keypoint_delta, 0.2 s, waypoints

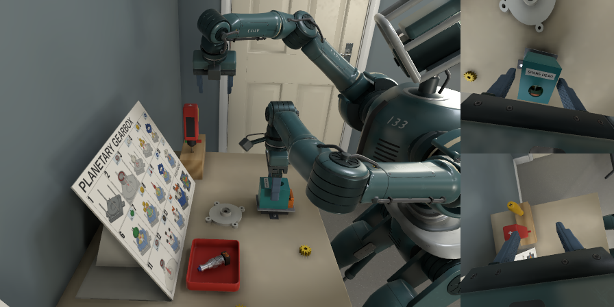R -33 291 942, 1 87 50, 100 -1 1, 70. L 132 503 765, 0 100 0, 2 0 100, 80. Base. Camera 576, 2 47 88, 100 -3 0

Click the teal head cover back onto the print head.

R500500500 L500481500499500501499500501 B500500500
